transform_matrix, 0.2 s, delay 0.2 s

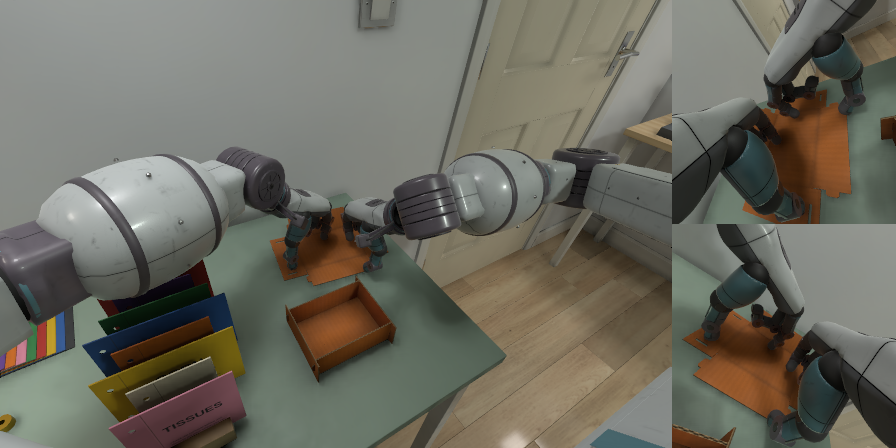R 627 20 23, 11 -1 -99, 99 -6 11, 44, tips 22 13 147, 22 100 148, 9 55 93. L 683 108 21, 0 0 -100, -45 89 0, 60, tips 21 -3 153, 20 -112 154, 8 -55 92. Camera 202 318 526, 67 -38 -64, -47 -88 4
right matrix: 0.060 0.992 0.111 0.627 0.998 -0.060 -0.008 0.020 -0.001 0.112 -0.994 0.023; gripper: 0.044; thumb: 0.022 0.013 0.147; index: 0.022 0.100 0.148; middle: 0.009 0.055 0.093
left matrix: -0.893 -0.451 0.003 0.683 -0.451 0.893 0.000 0.108 -0.003 -0.001 -1.000 0.021; gripper: 0.060; thumb: 0.021 -0.003 0.153; index: 0.020 -0.112 0.154; middle: 0.008 -0.055 0.092

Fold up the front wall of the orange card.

right matrix: 0.062 0.992 0.114 0.638 0.998 -0.061 -0.008 0.019 -0.001 0.114 -0.993 0.044; gripper: 0.040; thumb: 0.021 0.018 0.147; index: 0.022 0.101 0.148; middle: 0.009 0.055 0.094
left matrix: -0.896 -0.445 -0.006 0.682 -0.445 0.896 0.006 0.108 0.003 0.008 -1.000 0.009; gripper: 0.058; thumb: 0.021 -0.005 0.153; index: 0.021 -0.110 0.155
